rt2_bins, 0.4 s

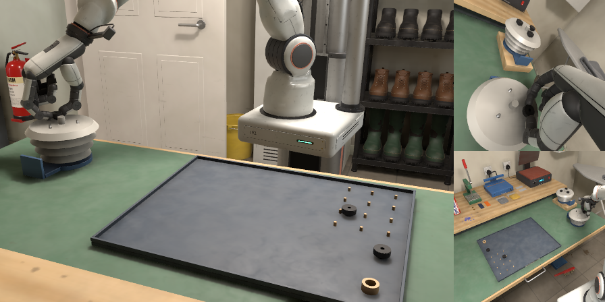R 622 -361 925, 1 -1 -100, 86 -51 1, 6, tips 16 46 155, 32 83 157, 9 63 99, -14 58 88, -31 57 80. Base. Camera 1359 528 1263, -81 -46 -36, -50 87 0

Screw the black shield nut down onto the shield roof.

0 128 128 128 128 128 128 255 132 128 128 125 129 129 128 128 128 128 128 128 128 128 128 128 128 128
